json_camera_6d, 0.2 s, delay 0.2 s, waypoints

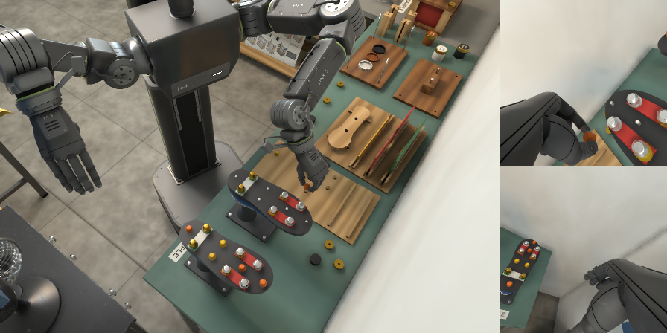R -293 -5 645, -2 55 83, 52 71 -46, 81, tips 13 -10 103, 18 89 104, 3 90 105, -11 90 102, -24 88 86. L 143 47 907, -2 55 83, -69 -61 39, 4, tips 13 -27 104, 14 -51 105, 5 -37 56, -8 -35 50, -18 -34 46. Base. Camera 1015, 2 -55 -83
{"right": {"position": [-0.293, -0.005, 0.645], "rotation": [0.852, -0.429, 0.302, 0.524, 0.715, -0.464], "gripper": 0.081, "thumb": [0.013, -0.010, 0.103], "index": [0.018, 0.089, 0.104], "middle": [0.003, 0.090, 0.105], "ring": [-0.011, 0.090, 0.102], "little": [-0.024, 0.088, 0.086]}, "left": {"position": [0.143, 0.047, 0.907], "rotation": [-0.723, 0.568, -0.394, -0.691, -0.608, 0.391], "gripper": 0.004, "thumb": [0.013, -0.027, 0.104], "index": [0.014, -0.051, 0.105], "middle": [0.005, -0.037, 0.056], "ring": [-0.008, -0.035, 0.050], "little": [-0.018, -0.034, 0.046]}, "base": [0.000, 0.000, 0.000]}

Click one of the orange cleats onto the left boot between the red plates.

{"right": {"position": [-0.293, -0.004, 0.645], "rotation": [0.852, -0.429, 0.301, 0.524, 0.714, -0.465], "gripper": 0.081, "thumb": [0.013, -0.010, 0.103], "index": [0.018, 0.089, 0.104], "middle": [0.003, 0.090, 0.105], "ring": [-0.011, 0.090, 0.102], "little": [-0.024, 0.088, 0.086]}, "left": {"position": [0.095, 0.089, 0.897], "rotation": [-0.665, 0.617, -0.421, -0.747, -0.557, 0.364], "gripper": 0.000, "thumb": [0.014, -0.033, 0.103], "index": [0.014, -0.045, 0.103], "middle": [0.005, -0.037, 0.056], "ring": [-0.008, -0.035, 0.050], "little": [-0.017, -0.034, 0.046]}, "base": [0.000, 0.000, 0.001]}
